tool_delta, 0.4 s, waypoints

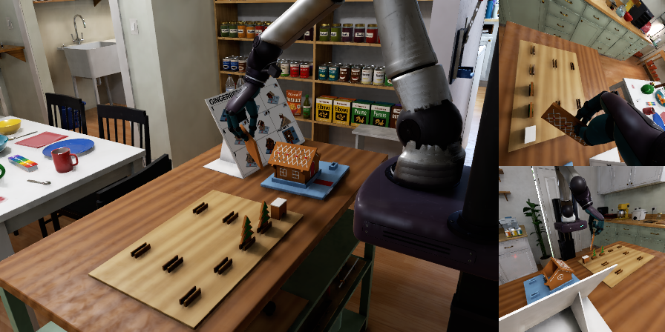R -21 383 1056, 19 98 7, -93 20 -29, 3, tips 15 38 124, 24 56 125, 6 55 125, -10 38 59, -21 39 54. Base. Camera 629, -2 41 91, 100 4 0

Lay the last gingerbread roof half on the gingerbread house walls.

R400363540513487450497t501511496i499495498m500495497r500500500l500500501 B500500500
